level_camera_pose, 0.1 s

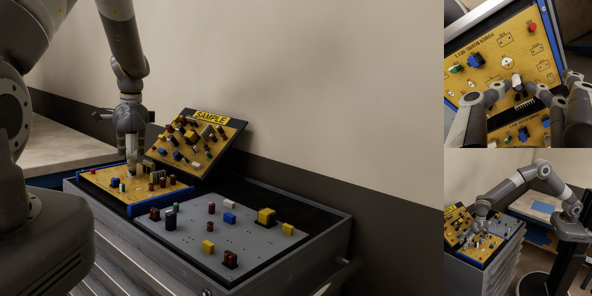R -248 318 977, -3 100 9, -25 -9 96, 28, tips 0 -26 176, 30 95 176, 0 26 178, -30 95 176. Base. Camera 378, 1 26 97, 100 -5 0
R438579494497600509475491596028t500500500i500500500m500500500r500500500 B500500500

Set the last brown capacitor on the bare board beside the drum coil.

R438579494497600509475491596032t500497500i500520489r500520489
